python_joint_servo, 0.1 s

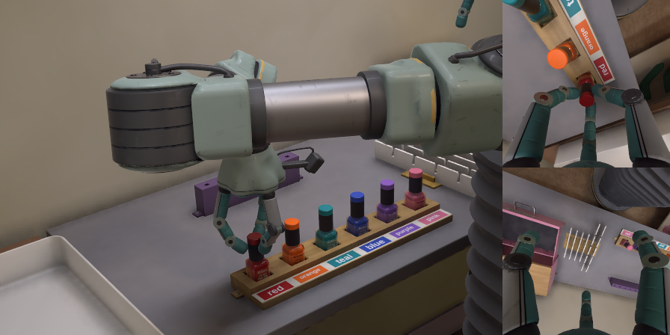R joints 108 32 -80 107 -116 131 121, 433 -129 300, 0 0 -100, 0 100 0, 142, tips 0 -82 147, 71 41 147, -71 41 147. L joints 108 80 -119 127 -123 95 -150, 342 394 78, 0 0 -100, -98 -20 0, 23, tips 0 19 145, 11 -14 145, -22 -3 145. Torso joints 310. Base. Camera -531 749 616, 85 -34 -41, -40 -91 -6
right.servo_j([1.889, 0.563, -1.399, 1.859, -2.032, 2.278, 2.111])
right.gripper.move(0.142)
right.move_thumb(0.000, -0.082, 0.147)
right.move_index(0.071, 0.041, 0.147)
right.move_middle(-0.071, 0.041, 0.147)
left.servo_j([1.890, 1.391, -2.074, 2.218, -2.141, 1.661, -2.622])
left.gripper.move(0.023)
left.move_thumb(0.000, 0.019, 0.145)
left.move_index(0.011, -0.014, 0.145)
left.move_middle(-0.022, -0.003, 0.145)
torso.move(0.310)
base.move(0.000, 0.000, 0.000)

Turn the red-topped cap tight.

right.servo_j([1.889, 0.564, -1.398, 1.860, -2.032, 2.278, 2.111])
left.servo_j([1.911, 1.395, -2.057, 2.220, -2.131, 1.698, -2.591])
left.gripper.move(0.048)
left.move_thumb(0.000, 0.033, 0.146)
left.move_index(0.027, -0.018, 0.146)
left.move_middle(-0.029, -0.014, 0.146)
